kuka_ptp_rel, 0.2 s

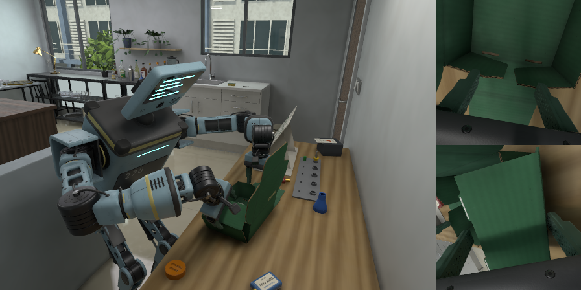R joints 122 31 -80 85 114 -70 46, 573 -41 99, -5 63 -78, 7 -77 -63, 98. L joints 132 38 -87 93 96 -97 -33, 560 203 89, 2 0 -100, -100 -3 -2, 73. Torso joints 300. Base. Camera 992 -672 614, -55 76 -35, 80 59 2

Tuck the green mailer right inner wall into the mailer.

R: PTP_REL {A1 -0.90, A2 0.16, A3 0.58, A4 0.16, A5 2.41, A6 2.74, A7 -1.22}
R: GRIP(97.9)
L: GRIP(74.0)
